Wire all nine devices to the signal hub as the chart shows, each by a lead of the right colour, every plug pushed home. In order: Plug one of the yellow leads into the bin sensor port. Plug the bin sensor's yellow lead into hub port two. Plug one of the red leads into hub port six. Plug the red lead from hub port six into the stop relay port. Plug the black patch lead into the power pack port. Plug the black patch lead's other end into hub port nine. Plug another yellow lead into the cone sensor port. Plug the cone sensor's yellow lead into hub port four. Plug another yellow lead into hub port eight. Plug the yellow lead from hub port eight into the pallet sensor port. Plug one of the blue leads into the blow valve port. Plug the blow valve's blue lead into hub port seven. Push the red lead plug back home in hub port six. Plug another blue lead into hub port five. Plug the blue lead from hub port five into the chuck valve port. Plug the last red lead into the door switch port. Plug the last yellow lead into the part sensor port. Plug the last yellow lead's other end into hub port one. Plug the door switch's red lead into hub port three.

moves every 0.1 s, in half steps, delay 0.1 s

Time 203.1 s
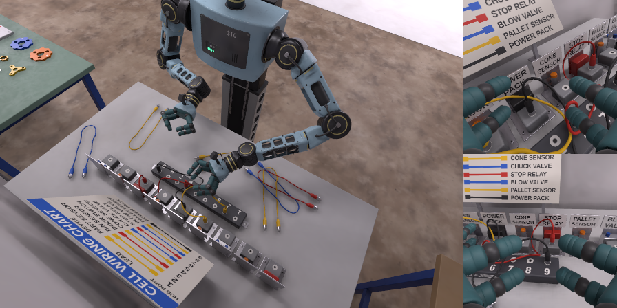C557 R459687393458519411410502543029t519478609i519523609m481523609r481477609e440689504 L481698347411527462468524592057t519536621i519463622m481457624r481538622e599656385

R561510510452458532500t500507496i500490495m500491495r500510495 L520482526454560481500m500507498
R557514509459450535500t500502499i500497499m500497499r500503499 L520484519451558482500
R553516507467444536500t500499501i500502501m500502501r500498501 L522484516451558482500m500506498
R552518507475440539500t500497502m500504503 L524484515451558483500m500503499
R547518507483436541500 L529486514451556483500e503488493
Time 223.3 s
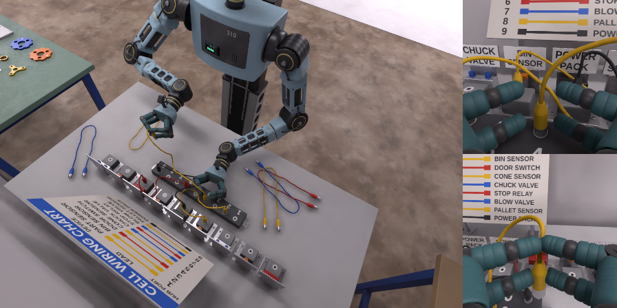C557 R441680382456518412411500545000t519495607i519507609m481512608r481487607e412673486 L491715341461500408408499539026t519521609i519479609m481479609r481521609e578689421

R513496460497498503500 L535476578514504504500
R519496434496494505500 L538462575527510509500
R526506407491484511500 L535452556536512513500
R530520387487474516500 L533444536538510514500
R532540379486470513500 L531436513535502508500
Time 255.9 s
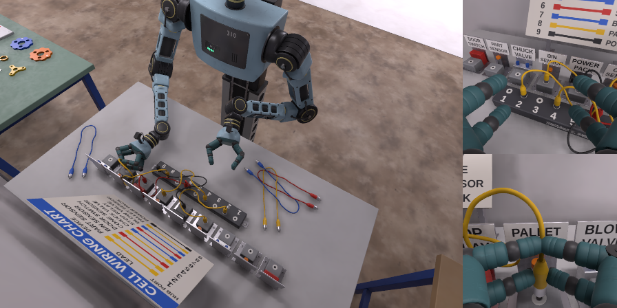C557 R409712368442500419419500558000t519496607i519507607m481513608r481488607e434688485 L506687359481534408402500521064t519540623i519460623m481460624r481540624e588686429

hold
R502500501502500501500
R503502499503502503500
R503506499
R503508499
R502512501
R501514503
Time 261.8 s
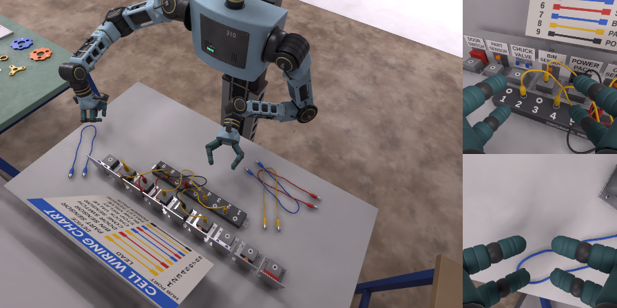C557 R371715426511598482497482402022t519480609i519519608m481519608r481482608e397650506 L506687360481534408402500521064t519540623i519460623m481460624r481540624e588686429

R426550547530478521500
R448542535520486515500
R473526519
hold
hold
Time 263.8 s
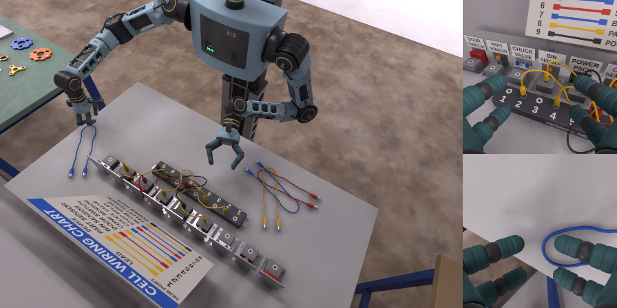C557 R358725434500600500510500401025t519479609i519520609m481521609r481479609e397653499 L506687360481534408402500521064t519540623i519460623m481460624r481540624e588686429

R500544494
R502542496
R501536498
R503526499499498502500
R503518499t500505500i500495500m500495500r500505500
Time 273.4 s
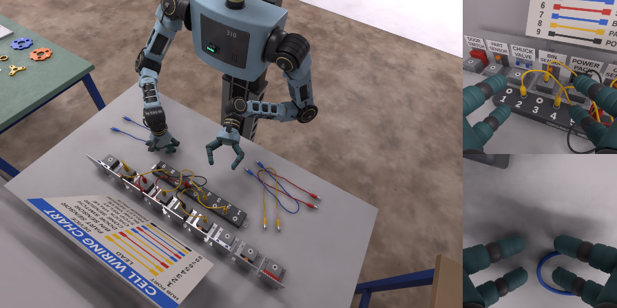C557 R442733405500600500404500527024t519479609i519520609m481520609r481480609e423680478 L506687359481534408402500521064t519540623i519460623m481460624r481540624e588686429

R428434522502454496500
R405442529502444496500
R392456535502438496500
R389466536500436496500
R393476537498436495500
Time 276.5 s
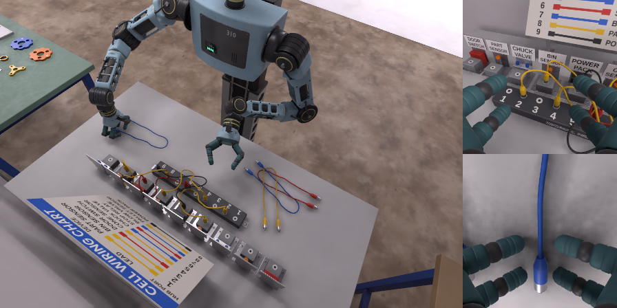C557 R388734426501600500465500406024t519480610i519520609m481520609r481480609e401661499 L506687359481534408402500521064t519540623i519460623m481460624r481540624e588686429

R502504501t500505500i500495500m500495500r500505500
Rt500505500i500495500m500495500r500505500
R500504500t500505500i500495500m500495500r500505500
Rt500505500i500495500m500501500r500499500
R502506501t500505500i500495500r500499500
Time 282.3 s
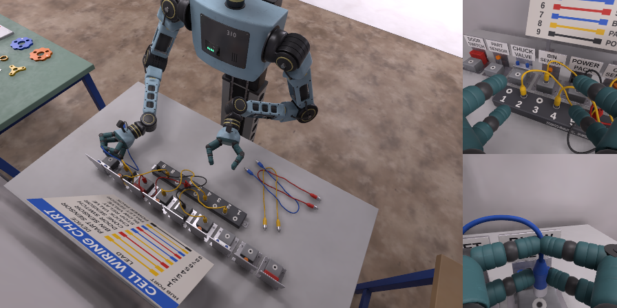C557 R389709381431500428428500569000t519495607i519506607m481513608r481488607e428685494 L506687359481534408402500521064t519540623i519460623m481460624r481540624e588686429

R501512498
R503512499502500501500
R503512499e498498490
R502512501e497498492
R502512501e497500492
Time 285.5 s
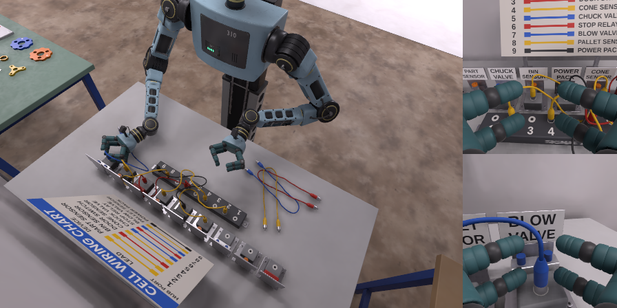C557 R389715381431501428428498569026t519479609i519522609m481522609r481479609e428685491 L504687356450517415415506552027t519522609i519478609m481479609r481522609e606673420

R520496524r500501500 L493502501487572479500t500500501i500501500m500501500r500499500
R541490546503500499500 L495502502490572476500
R558480563506498496500 L498502504494570474500t500501501m500499501
R561468567514494487500e493488584 L500502504495568472500
R553452559522488479500e476474583 L503502503496566468500
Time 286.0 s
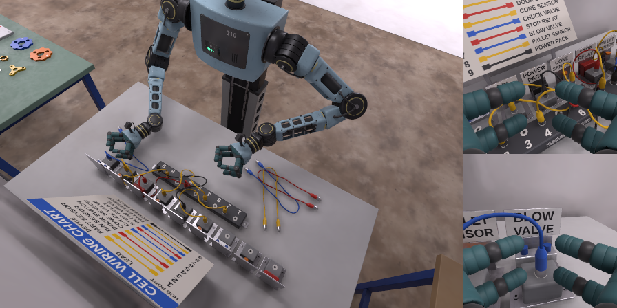C557 R395714387431503428428498569026t519479609i519521609m481521609r481479609e429686498 L501688356417520447451522585025t519521610i519480609m481480609r481520609e616652405

R541438546523474475500 L505502504497564466500
R534430532518458477500t500495501i500505501m500505501r500495501 L507502505498564464500
R527424522506442485500t500484511i500518512m500518512r500482512 L508502506496562464500
R523424516499432493500t500485513i500518514m500519514r500481514 L512502507495562461500
R517430516497428497500r500485512 L515502506494558458500
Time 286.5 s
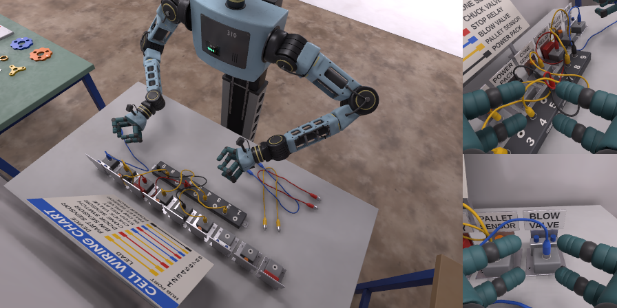C557 R404703395447521418416501554036t519474612i519526612m481525612r481475612e420676515 L502690358409539486499530595025t519521610i519479609m481479609r481520609e616642397

R509436515498428499500t500494505 L519502506493556456500
R500450520506428502500m500502502 L521504507491554455500
R491462527514430504500i500501501 L521504507490554452500
R482478533525432508500 L523504507486552451500
R474488535534436512500t500504495i500492492m500492492r500508492 L523504507483550447500
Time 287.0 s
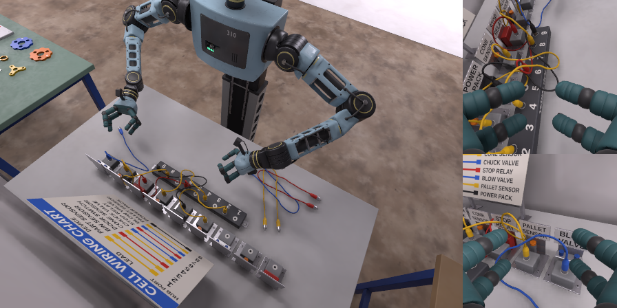C557 R406692398492522403400501509062t519461623i519540623m481540623r481460624e406655524 L505691359425564516543529585025t519521610i519479609m481479609r481520609e611644390

R469498537543442516500t500513487i500487487m500486487r500514487 L526504506478546445500
R466504540549448518500i500488488 L528504505474544443500
R462510543555456523500t500510491i500491491m500491491r500509491 L531506504470540442500
R461518546560464528500t500508496i500492495m500492495r500508495 L533506505466536442500
R463526547562474533500t500503499m500495498r500505498 L535506504461528442500
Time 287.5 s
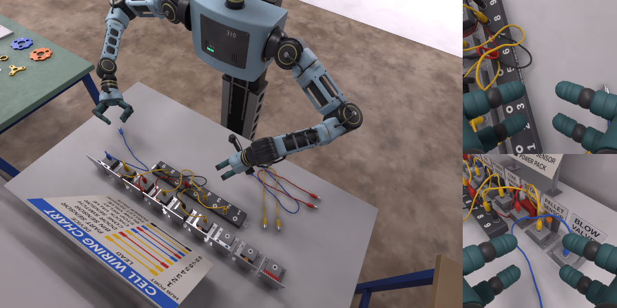C557 R402692405525549416405495468037t519474611i519527611m481526611r481473612e399639523 L511693360461589523576517563025t519521610i519479609m481479609r481520609e601649383

R465536546563482535500t500502499i500498499m500498499r500502499 L536506502458524445500
R470546541565488536500t500503498i500496498m500496498r500505498 L533504499465516455500
R474554537567494537500t500507496i500491495m500490494r500510494 L530502495473510467500
R478562532569498538500t500502499i500497499m500497499r500503499 L520500498
R481568529570502536500t500499501i500501501m500502501r500498501 L512500498
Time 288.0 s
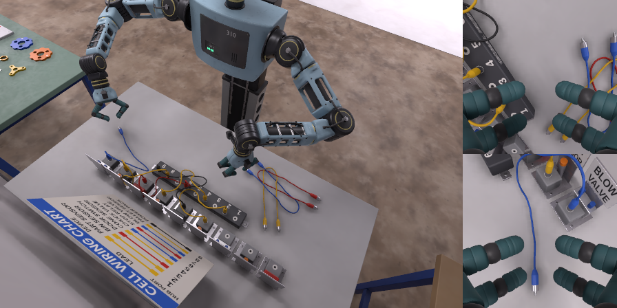C557 R396701414521583449413492452023t519480608i519519608m481519608r481481608e397641517 L519694359496600503588502548025t519521610i519479609m481479609r481520609e594650378

R487580525571506532500i500504503 L506500502497502497500
R493588523567506526500m500503502
R497582518553506518500 L501500503
R498566514537504511500t500500501
R501542509521502507500
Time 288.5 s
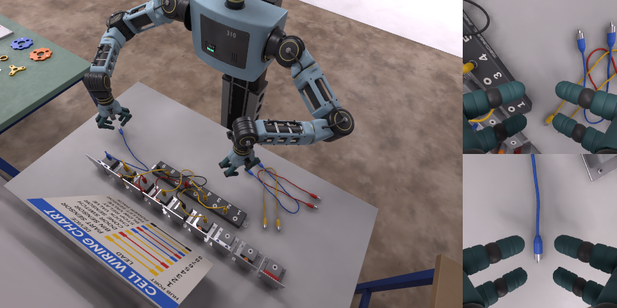C557 R393717420503600491413498451025t519479608i519520609m481521609r481479609e398653501 L520694359500600500588500547025t519521610i519479609m481479609r481520609e594650378

hold
hold
hold
hold
R499514502
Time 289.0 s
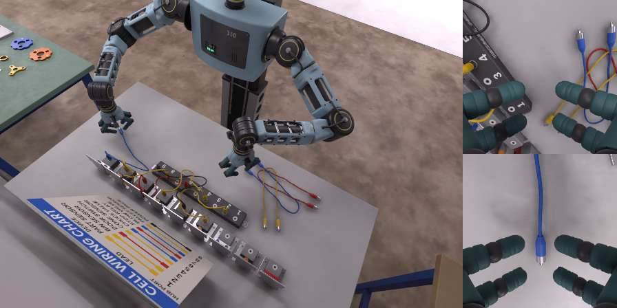C557 R393723421501600500413500451025t519479609i519520609m481521609r481479609e399656497 L520694359500600500588500547025t519521610i519479609m481479609r481520609e594650378

R499528502
R499544502500498500500
R499552502499496502500
R499550502
R499542502
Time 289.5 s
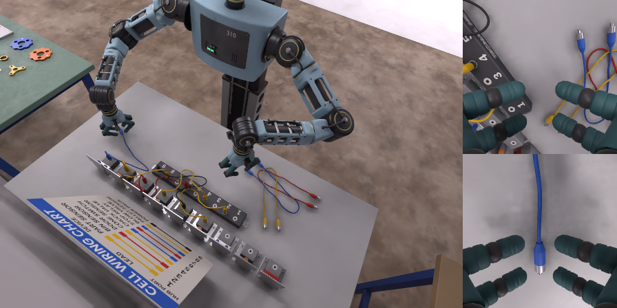C557 R392728421501600500413501451025t519479609i519521609m481521609r481479609e400658496 L520694359500600500588500547025t519521610i519479609m481479609r481520609e594650378

R499530502
R501520503500500500500t500505500i500495500m500495500r500505501
R502512501
R502506501t500505500i500495500m500495500r500505500
R502504501t500505500i500495500m500495500r500505500
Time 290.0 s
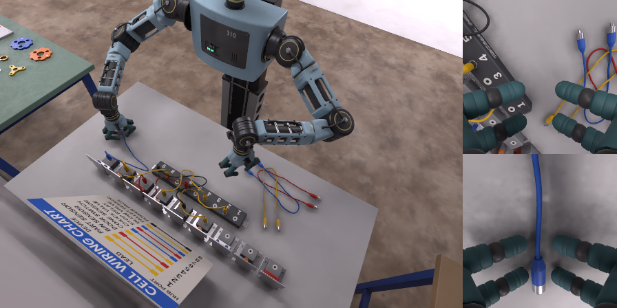C557 R392735421500600500413500450018t519483609i519518609m481518609r481482609e401661495 L520694359500600500588500547025t519521610i519479609m481479609r481520609e594650378

R501504503t500505500i500495500m500495500r500505500
Rt500505500i500495500m500495500r500505500
R499506502t500505500i500495500m500501500r500499500
Rt500505500i500495500m500501500r500499500
Rt500505500i500495500
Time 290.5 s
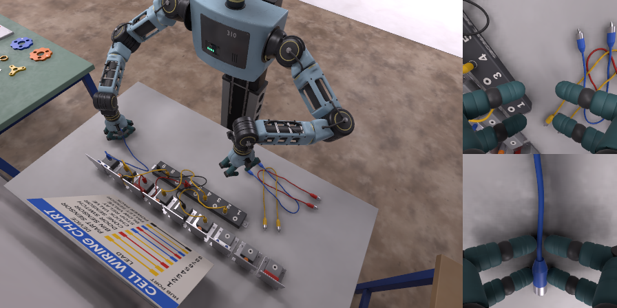C557 R392735421500600500413500450004t519490609i519511609m481513609r481486609e401661495 L521694359500600500588500547025t519521610i519479609m481479609r481520609e594650378

R501508503t500505500i500495500
Rt500502498i500496497m500496498r500504498
Rt500506494i500490492m500489493r500511493
Rt500510491i500484487m500483488r500516488
Ri500484487m500484488r500516488
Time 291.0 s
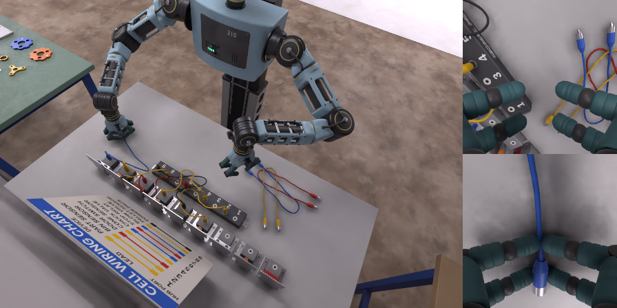C557 R392735421500600500413500450000t519492608i519509608m481513608r481487608e401661495 L521694359500600500588500547025t519521610i519479609m481479609r481520609e594650378

hold
hold
R501496503
R506484500
R514456497494500498500
R525426493486500492500
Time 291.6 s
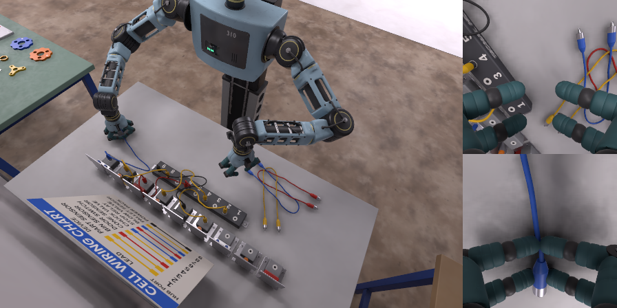C557 R393735421500600500413500450000t519493608i519508607m481512608r481488607e401661495 L520694359500600500588500547025t519521610i519479609m481479609r481520609e594650378

R545404486471502481500
R561398480458502471500e484458558
R574404475448504463500e487456566
R582418471444506459500
R584432470443508454500
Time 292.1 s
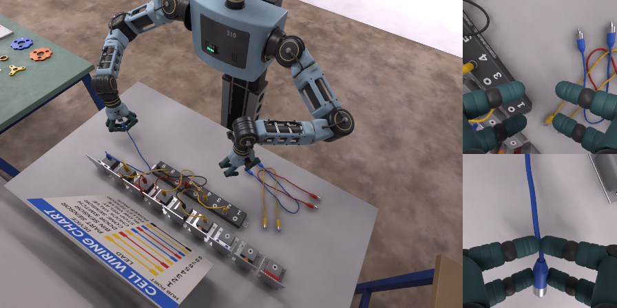C557 R403717417515596476413501451000t519493608i519507607m481512608r481488607e398654504 L520694359500600500588500547025t519521610i519479609m481479609r481520609e594650378

R584442470444510453500
R584450470444512453500
R583456472444516453500
R582460471444520453500
R582464471445524451500
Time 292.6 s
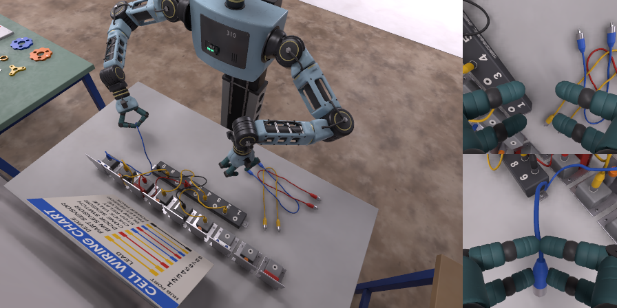C557 R421706410538572442411511456000t519493608i519507607m481512608r481488607e399649516 L520694359500600500588500547025t519521610i519479609m481479609r481520609e594650378

R581466467447528451500
R583466463449534452500i500487489
R582466461453538458500
R581468458459542463500
R577466457465542470500
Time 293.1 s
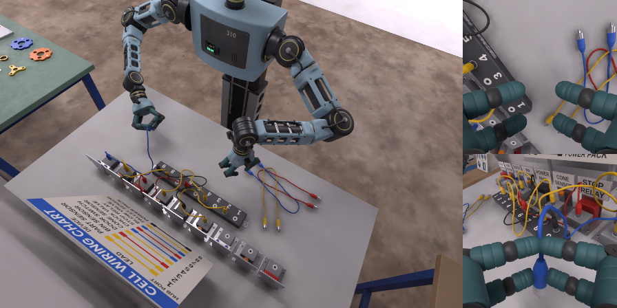C557 R437698402539534414409526468000t519494607i519506607m481512608r481488607e406657522 L520694359500600500588500547025t519521610i519479609m481479609r481520609e594650378

R571466454469542476500
R567464450473544482500
R563466442479548489500
R564462430484552497500
R563460418490554504500
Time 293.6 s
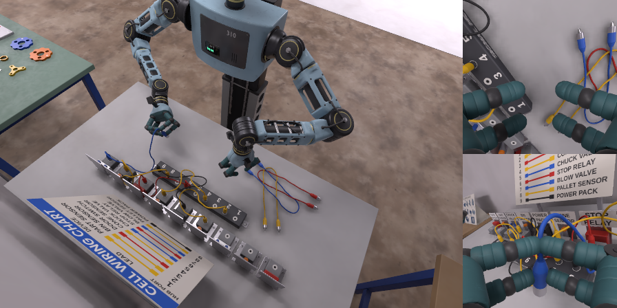C557 R450690390514510402407535490000t519495607i519506607m481512608r481488608e408665513 L520694359500600500588500547025t519521610i519479609m481479609r481520609e594650378

R556460402495556513500
R549464390498558521500
R539488386502556527500
R531516390504554532500
R523554410507550535500e616524380
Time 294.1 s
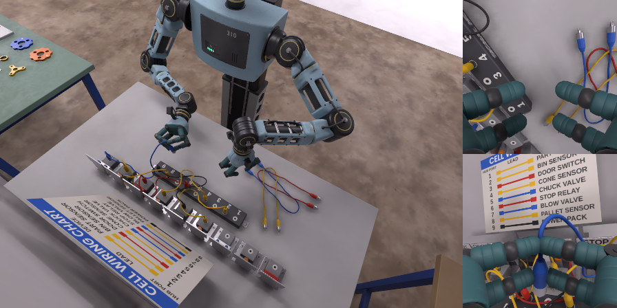C557 R458685370475505403406524526000t519495607i519506607m481512608r481488608e426684488 L520694359500600500588500547025t519521610i519479609m481479609r481520609e594650378

R515582433507544535500e603508400
R510598456506536531500e587500424
R505600474506528526500e575494441
R501584487506518518500
R500560496
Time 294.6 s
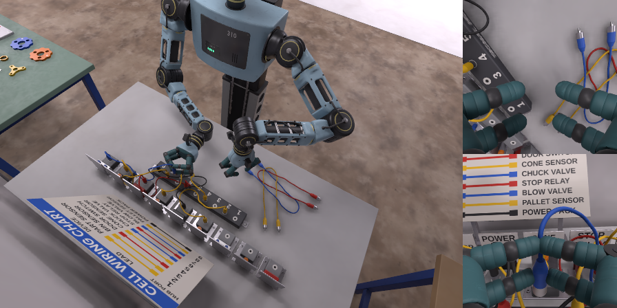C557 R460702357449500414414503551000t519495607i519505607m481512608r481488608e446687469 L521694359500600500588500547025t519521610i519479609m481479609r481520609e594650378

R498534499
R497516501
R499506502500500500500
hold
hold
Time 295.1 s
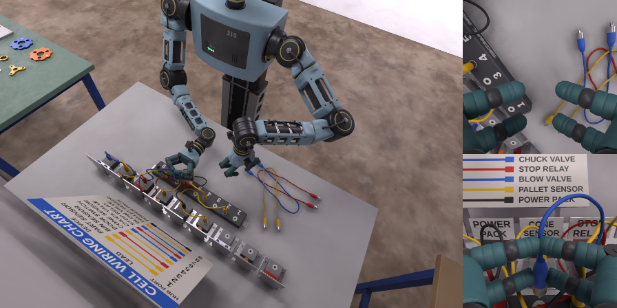C557 R460708357447500415415500553000t519495607i519505607m481512608r481488608e450686466 L521694359500600500588500547025t519521610i519479609m481479609r481520609e594650378

hold
R498504499
R497510497
R498518495
R498520495
R499518497
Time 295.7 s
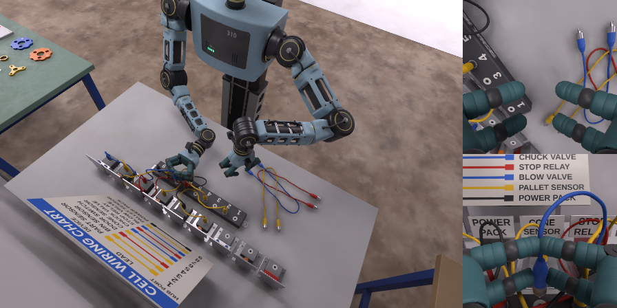C557 R460710356447500415415500553000t519495607i519505607m481512608r481488608e451686465 L521694359500600500588500547025t519521610i519479609m481479609r481520609e594650378

R499512502
R502506516
R505502530
R508500542
R509498545
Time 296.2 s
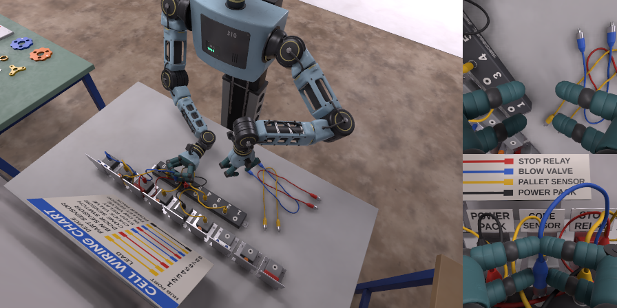C557 R460712357447500415415500553000t519495607i519505607m481512608r481488608e452686466 L521694359500600500588500547025t519521610i519479609m481479609r481520609e594650378

R508498534
R504498517
R498498495
R492498477
R491498470
